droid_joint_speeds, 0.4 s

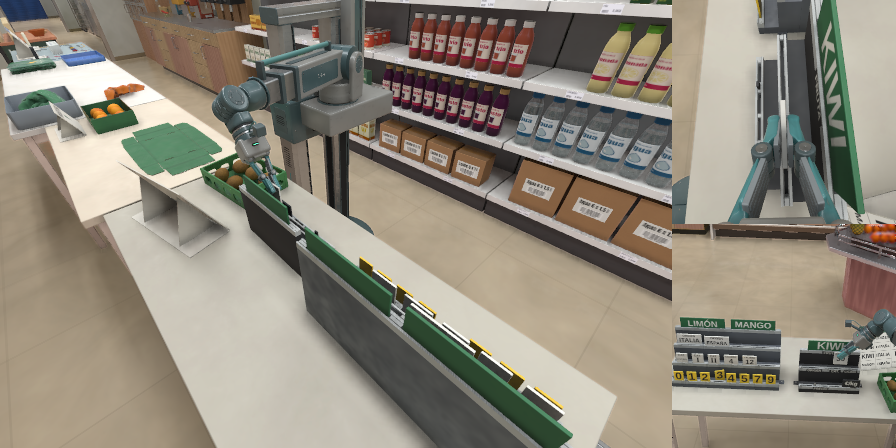R joints 71 92 38 42 39 -78 106, 374 -513 163, 66 -1 -75, -1 -100 1, 4. Torso joints 649. Camera 993 -832 594, -59 50 -64, 67 75 -3

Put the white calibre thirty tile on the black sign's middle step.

[0.10, -0.02, -0.009, -0.009, 0.02, -0.05, -0.10, 1.00, 0.000]
